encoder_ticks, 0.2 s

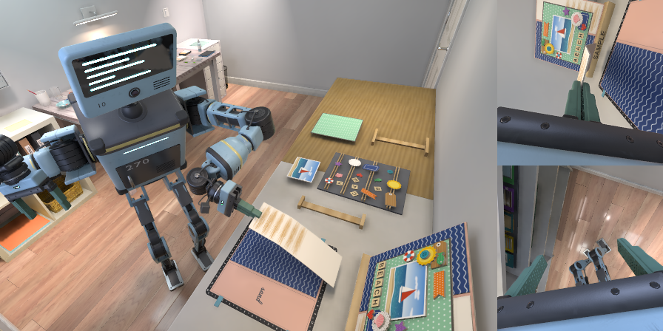R joints 138 88 -63 140 -61 104 -92, 302 -338 246, 22 13 -97, -48 -85 -22, 110. L joints 128 25 -103 107 25 -105 17, 639 173 190, 83 47 -29, -25 -15 -96, 2. Torso joints 361. Base. Camera 1102 -103 819, -67 38 -63, 54 84 -7
3614,3054,1326,3636,1355,3227,1000,110,3509,2335,873,3260,2337,857,2245,2,361,0,0,2048

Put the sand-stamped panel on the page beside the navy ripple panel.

3614,3055,1326,3636,1355,3227,999,110,3491,2255,893,3181,2346,851,2237,0,361,0,0,2048
